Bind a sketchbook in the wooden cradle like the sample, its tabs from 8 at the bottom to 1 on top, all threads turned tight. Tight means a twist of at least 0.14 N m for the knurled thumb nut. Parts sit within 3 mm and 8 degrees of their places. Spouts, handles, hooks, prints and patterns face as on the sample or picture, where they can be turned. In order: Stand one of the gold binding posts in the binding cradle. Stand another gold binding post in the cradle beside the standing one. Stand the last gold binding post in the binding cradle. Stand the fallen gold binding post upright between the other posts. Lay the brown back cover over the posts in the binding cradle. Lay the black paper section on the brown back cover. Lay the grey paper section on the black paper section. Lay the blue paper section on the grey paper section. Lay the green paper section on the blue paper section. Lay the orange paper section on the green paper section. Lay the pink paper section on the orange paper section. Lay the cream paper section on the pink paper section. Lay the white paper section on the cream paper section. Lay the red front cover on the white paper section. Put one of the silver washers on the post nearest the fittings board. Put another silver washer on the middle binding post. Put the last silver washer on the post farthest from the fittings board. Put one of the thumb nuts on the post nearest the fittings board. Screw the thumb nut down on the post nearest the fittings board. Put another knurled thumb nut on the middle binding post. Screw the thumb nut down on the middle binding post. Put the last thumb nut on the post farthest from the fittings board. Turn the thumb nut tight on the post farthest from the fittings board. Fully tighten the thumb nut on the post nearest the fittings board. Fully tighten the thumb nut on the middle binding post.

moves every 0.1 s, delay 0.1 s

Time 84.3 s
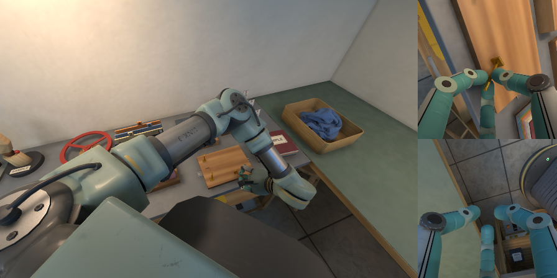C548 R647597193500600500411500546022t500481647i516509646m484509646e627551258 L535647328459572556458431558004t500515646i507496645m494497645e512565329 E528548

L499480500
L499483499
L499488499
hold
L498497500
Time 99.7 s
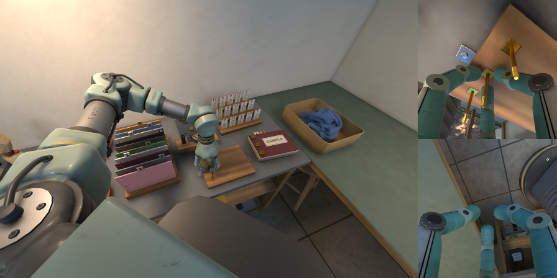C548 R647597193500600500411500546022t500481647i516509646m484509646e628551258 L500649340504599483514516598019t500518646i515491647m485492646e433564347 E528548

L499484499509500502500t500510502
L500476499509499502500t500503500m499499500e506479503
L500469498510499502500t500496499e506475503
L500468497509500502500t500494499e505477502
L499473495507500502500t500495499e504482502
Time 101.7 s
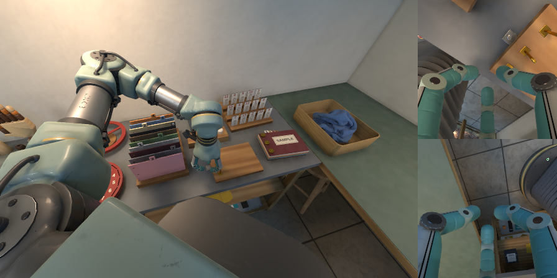C549 R642596188500600500410500543022t500481647i516509646m484509646e621549252 L490629320500600500509500600026t500521646i518489647m482490647e424549335 E528548

B466485545
B479491529
hold
hold
hold
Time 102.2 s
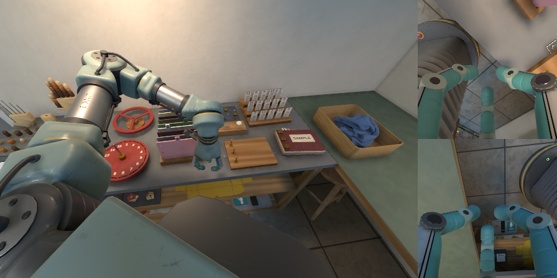C548 R648595196500600500411500545022t500481647i516509646m484509646e627549263 L499627332500600501512499599026t500521646i518489647m482490647e434548350 E528548

hold
hold
hold
hold
hold
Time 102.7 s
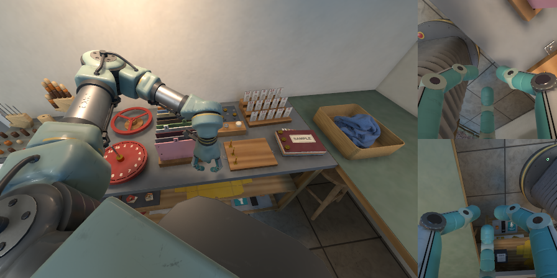C549 R646597188500600500412500547022t500481647i516509646m484509646e628550253 L500629326500600501513499599026t500521646i518489647m482490647e435550344 E528548

hold
hold
hold
hold
hold
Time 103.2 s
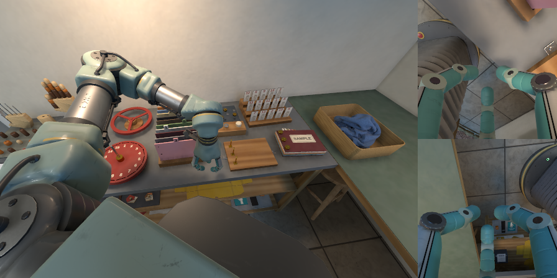C550 R646597188500600500412500547022t500481647i516509646m484509646e627550253 L500629326500600500513500599026t500521646i518489647m482490647e435550344 E528548

Re497491504
Re495477505
Re493465505
Re492459503
Re491456501
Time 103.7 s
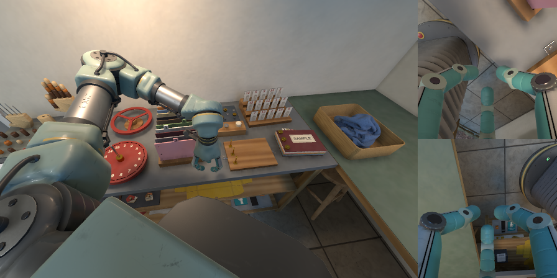C550 R646597188500600500412500547022t500481647i516509646m484509646e626544254 L500629326500600500513500599026t500521646i518489647m482490647e435550344 E528548

Re490455498
Re489454495
R499499500e488454492
Re488454488
Re488454485
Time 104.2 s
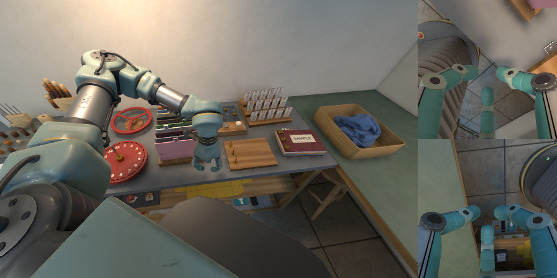C550 R647597188500600500412500547022t500481647i516509646m484509646e622520251 L500629326500600500513500599026t500521646i518489647m482490647e435550344 E528548

Rt500498500i502501500m498501500e488457482 Lt500498500i498501500m502501500
R497496497498500500500e489469488 L498494501t500497499i495503498m504502498
R494492494496501501500e491485499 L496488503t500499500i498501500m501501500
R489484489491502503500e491497512 L492475508500499500500t500499500
R484477484487503504500 L488464514500497500500
